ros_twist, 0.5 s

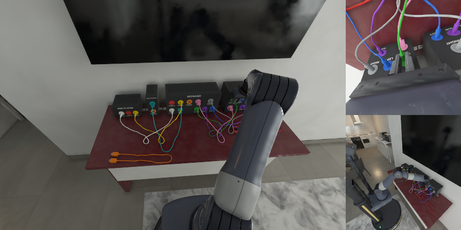R 638 -303 118, 36 -1 -93, 3 100 0, 13. Base. Head -6 46. Camera 19 145 676, 69 -7 -72, -10 -100 0

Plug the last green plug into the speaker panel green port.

twist: {linear: {x: 0.023, y: -0.001, z: 0.001}, angular: {x: 0.00, y: 0.00, z: 0.00}}
gripper: {position: 0.000}
cmd_vel: {linear: {x: 0.000, y: 0.000}, angular: {z: 0.000}}
head: {pan: 0.00, tilt: 0.00}
